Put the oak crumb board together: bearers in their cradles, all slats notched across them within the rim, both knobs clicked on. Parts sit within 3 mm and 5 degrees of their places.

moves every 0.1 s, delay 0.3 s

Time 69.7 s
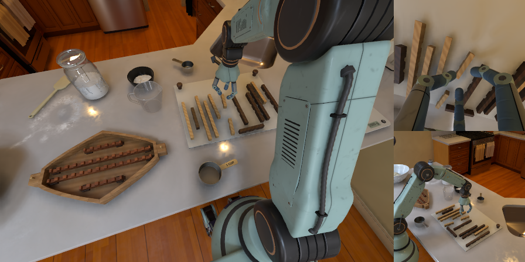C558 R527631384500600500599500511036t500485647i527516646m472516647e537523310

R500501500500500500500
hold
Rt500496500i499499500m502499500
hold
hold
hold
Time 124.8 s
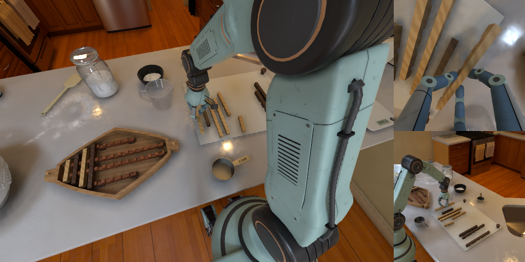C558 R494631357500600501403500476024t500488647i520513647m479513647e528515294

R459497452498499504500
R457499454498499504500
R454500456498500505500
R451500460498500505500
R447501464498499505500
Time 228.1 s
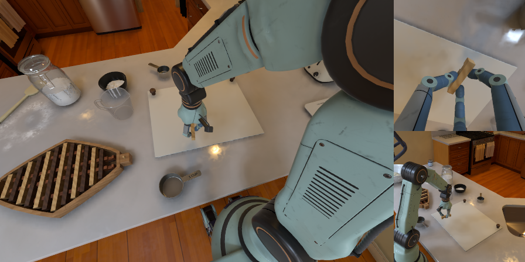C558 R486626331498600501401498490024t500488648i520513647m480513647e532509279

R443500479499496506500
R443501479499496505500
R443501479499495505500
R442501479499495506500
R443502480499496506500
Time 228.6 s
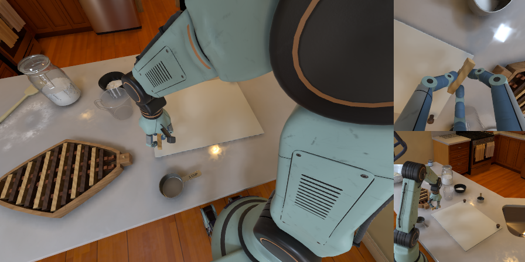C558 R455625319490600499402490482024t500488648i520513647m480513647e521512281

R445504480498496505500
R447506481498496505500
R454509484499497504500
R464512487
R479516493
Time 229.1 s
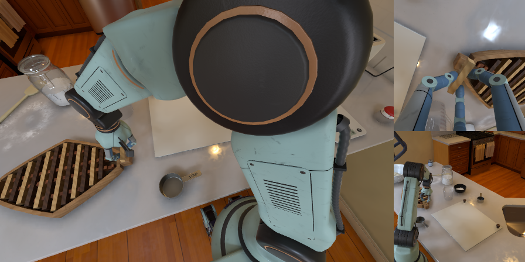C558 R425626307483598496405482474024t500488648i520513647m480513647e505519282

R492517498
R499511500
hold
hold
R500500500
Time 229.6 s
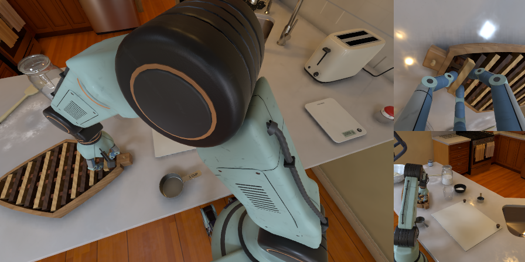C558 R415633303481598495406480473024t500488648i520513647m480513647e497524283

hold
R500503500
R499505500
R499505500
R499505500
R500505500
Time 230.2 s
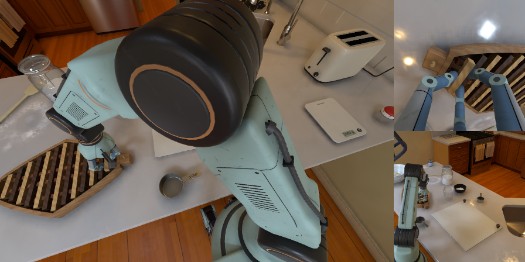C558 R415634303481598495406480473024t500488648i520513647m480513647e496525283

R500505500
R500505500
R500504500
R500503500
R500502500
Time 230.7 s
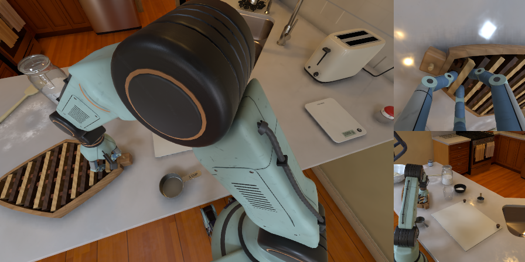C558 R414636303481598495406480473024t500488648i520513647m480513647e495526284

hold
hold
Rt500496499i503502499m497502499
hold
Rt500496499
Rt500496499i505502500m495502500
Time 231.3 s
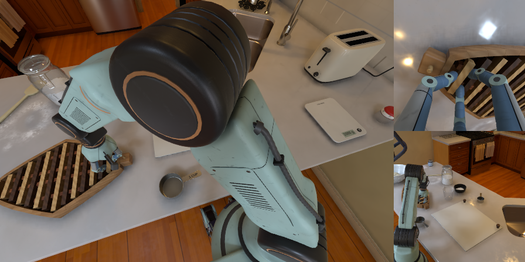C558 R414638303481598495406480473024t500488648i520513647m480513647e494526284

Rt500495500i504502501m497502501
Rt500494501i502501501m498501501
Rt500491502
Rt500489503
Rt500488504
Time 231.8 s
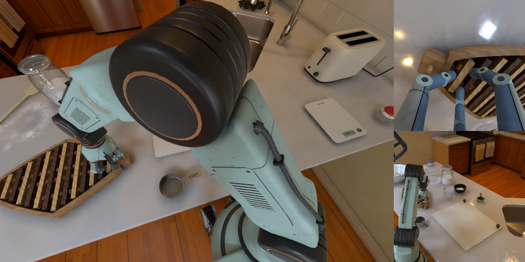C558 R414637303481598495406480473035t500483646i525516646m475516647e495526284

Ri499500501m501500501
Ri498500501m501501501
Rt500489504
R502500500t500488504i498501500m501502500
R502490500i499502499m500503500
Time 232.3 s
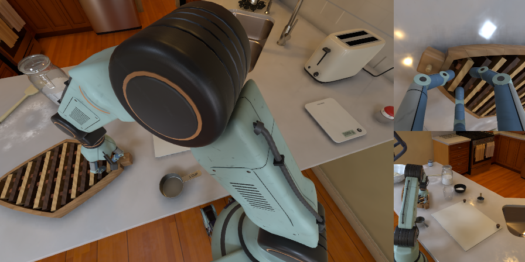C558 R414637303480598495406480473036t500481646i525516647m475515647e495526284

R504479502i500502499m500503499
R514475512t500493501i501500499m499500499
R524478523501502500500t500504498i502499500
R520488518t500509497i502499500m499498500
Rt500509498i502499500m499498500
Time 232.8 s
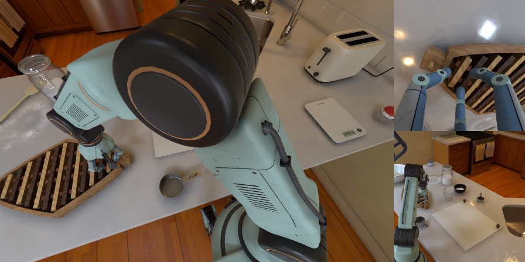C558 R415631304481598495406480473043t500470650i523517647m476518647e499523283

R500500500t500506499
Rt500503499
R504497504
R510493509
R520494518500502500500
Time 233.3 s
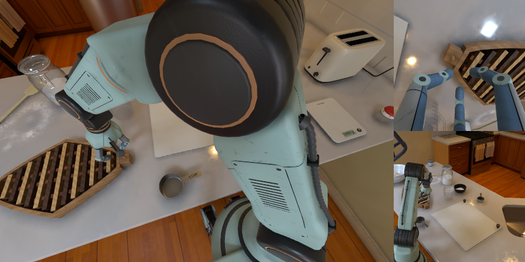C558 R422627310481598496405480475037t500480647i526515646m474515647e503520284

R530498527500504500500
R539499535500507499500
R544500541500510498500
R546500542500513497500
R547500543501514497500
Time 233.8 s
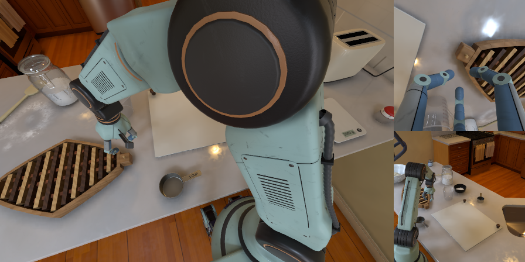C558 R432625320480598497404480479037t500480647i526515646m474515647e511517286

R547500543501515497500
R548500544500516496500
R548500544500515496500
R548500544500515497500
R547500543500515497500
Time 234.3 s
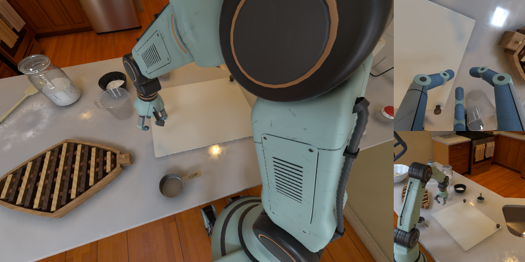C558 R457625343484599501401484503037t500480647i526515646m474515647e520516291

R547500544499516497500
R547500544499516497500
R547500544500515496500
R547500543500515496500
R547500544499515497500
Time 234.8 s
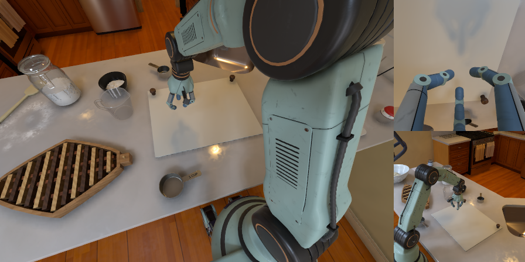C558 R483625368489599503406489532037t500480647i526515646m474515647e526519300

R547500544499515497500
R547500544499515497500
R546500544499515498500
R546501544499515498500
R547501543499514498500
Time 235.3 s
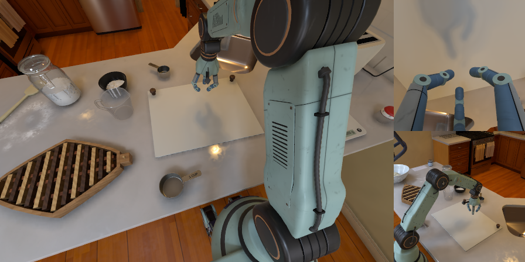C558 R509625392496600503418495557037t500480647i526515646m474515647e532528314

R546502542499512498500
R541503538500509498500
R534505532500505499500
R524509522
R513514512
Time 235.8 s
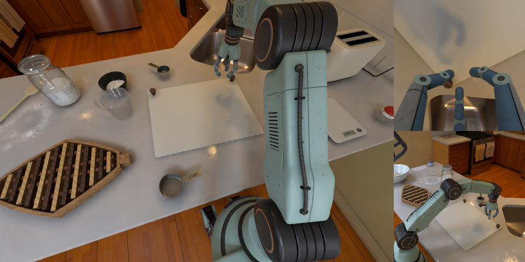C558 R535625417499600500435499576037t500480647i526515646m474515647e541546331

R504511505
hold
hold
hold
R500500500t500496500
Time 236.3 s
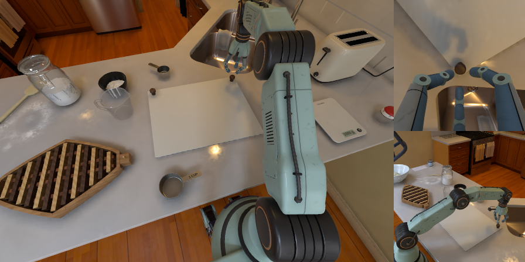C558 R542630424499600500437500577037t500480647i526515646m474515647e544555337

R500500500500501500500t500495499
Rt500495500
Rt500494500
Rt500494501
hold
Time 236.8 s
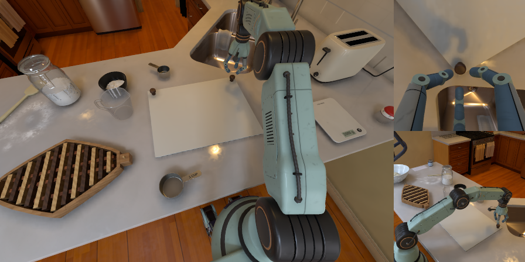C558 R542630424499600500437499578040t500476646i526515646m474515647e544555337

hold
Rt500499500
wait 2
R499505501
R499510502
R499513502
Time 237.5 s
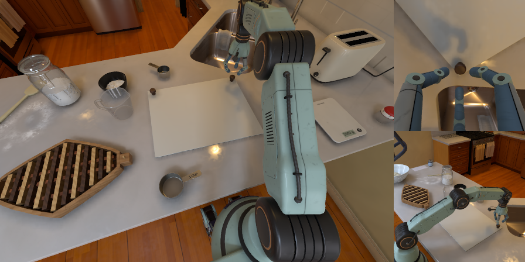C558 R542630424499600500437499578044t500470647i526515646m474515647e544555337

R499514501501499500500
R499514500
R500513500
R500511500
R500508500
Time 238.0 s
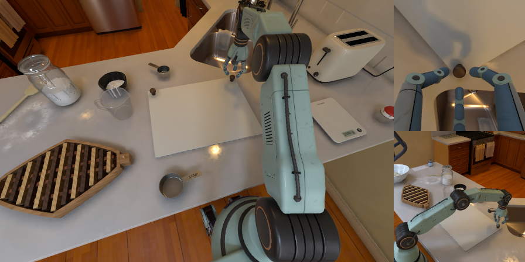C558 R542637424499600501437499577044t500470647i526515646m474515647e544557338

R500504500
hold
hold
hold
Rt500511500i495496501m506497501
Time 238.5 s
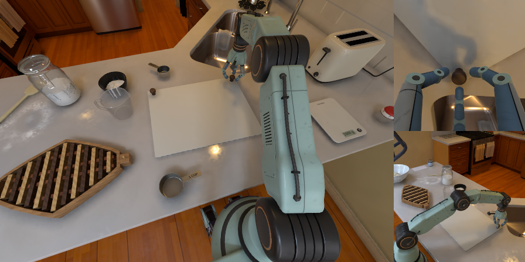C558 R542640424499600501437499577044t500470647i526515646m474515647e544558339

hold
Ri495496502m506496501
Ri493496500m508495499
Ri492496499m508495499
hold
Ri490495497m508496498
